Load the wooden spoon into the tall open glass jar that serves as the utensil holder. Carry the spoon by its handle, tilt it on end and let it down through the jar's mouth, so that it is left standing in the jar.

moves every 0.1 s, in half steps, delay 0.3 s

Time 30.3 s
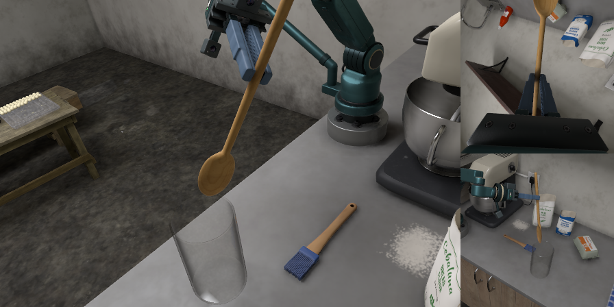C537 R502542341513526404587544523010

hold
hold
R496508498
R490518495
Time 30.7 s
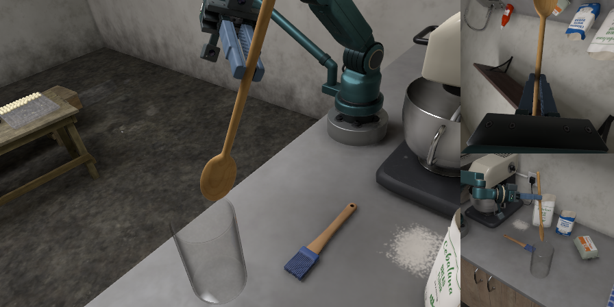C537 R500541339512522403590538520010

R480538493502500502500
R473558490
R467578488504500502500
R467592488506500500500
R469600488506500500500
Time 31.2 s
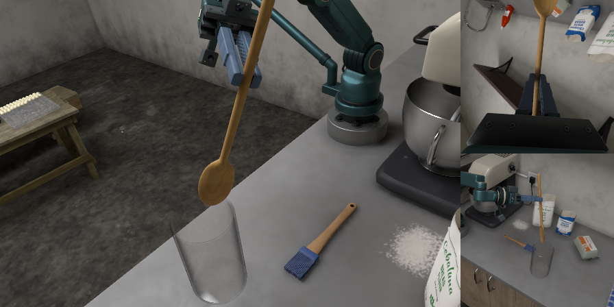C537 R499544339512523403590539520010

R475604488506500498500
R479606488506498496500
R483604491508498497500
R486600493508500497500
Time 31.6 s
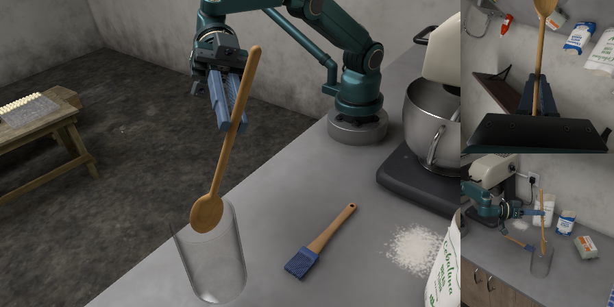C537 R492561336512526404590539522010

R488592493506500496500
R492570495504500496500
R494544498
R498522500
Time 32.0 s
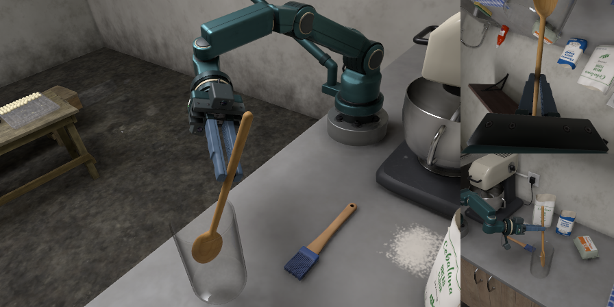C537 R489579335513529405590536524010

R500512500
hold
R500502500
hold
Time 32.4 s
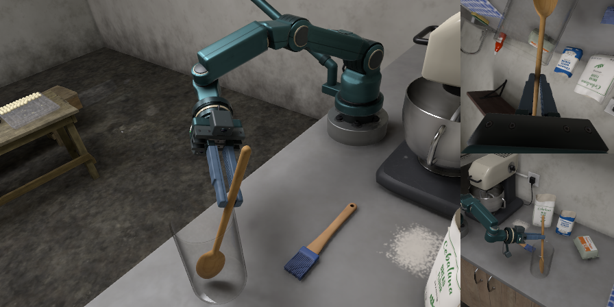C537 R488587334514530406591534524010

hold
R500500502500500500540
R498500504500500500540
R497498508500500500540
R497494516500500500530
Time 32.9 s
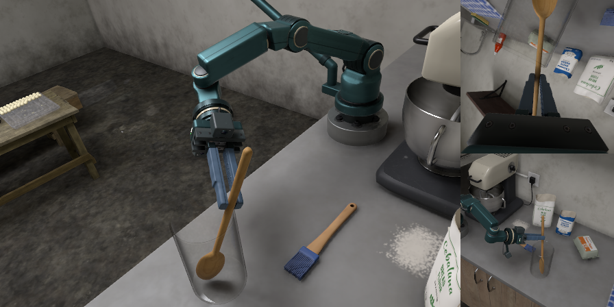C537 R488587334514530406591534524022

R494488534
R490480551
R487470567
R487460573
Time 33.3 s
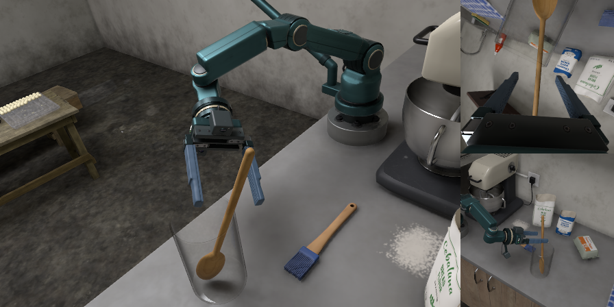C537 R488586337514530406591534524080

R487456569
R488456559
R493464542
R496474526
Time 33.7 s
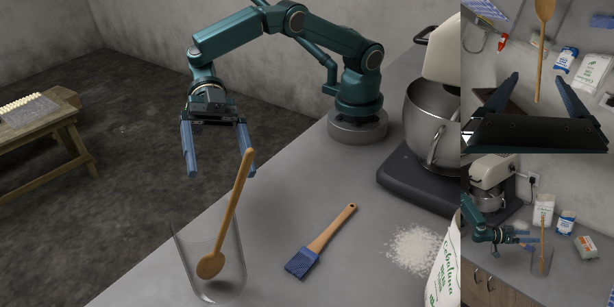C537 R486581347514530406591534524080

R499486512
R498494506
hold
hold
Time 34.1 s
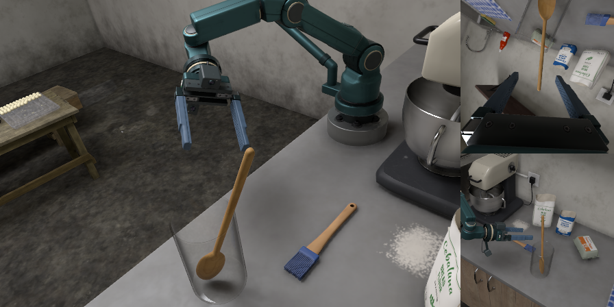C537 R485575355514530406591534524080

hold
hold
hold
hold
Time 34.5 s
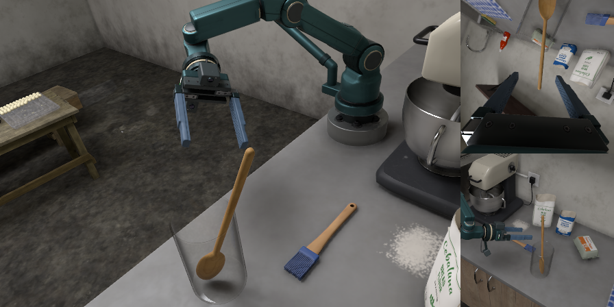C537 R484575355514530406591534524080

hold
hold
hold
hold
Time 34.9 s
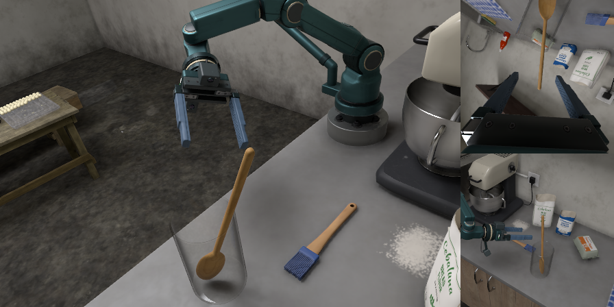C537 R484575355514530406591534524080

hold
hold
hold
hold
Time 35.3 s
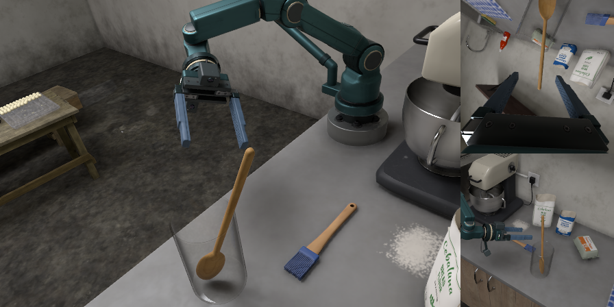C537 R484575355514530406591534524080

done
